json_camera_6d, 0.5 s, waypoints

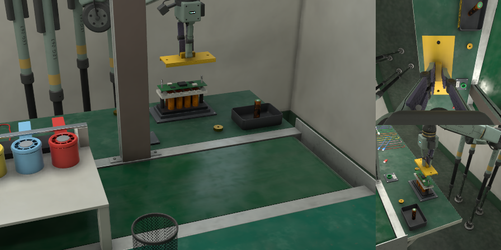R -1 -217 1403, 0 89 45, 32 42 -85, 13. Camera 633, 1 -89 -45
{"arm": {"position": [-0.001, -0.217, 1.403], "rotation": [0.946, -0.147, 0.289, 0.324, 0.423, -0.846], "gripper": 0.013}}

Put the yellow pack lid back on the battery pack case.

{"arm": {"position": [-0.018, -0.179, 1.419], "rotation": [0.946, -0.141, 0.293, 0.325, 0.425, -0.845], "gripper": 0.008}}
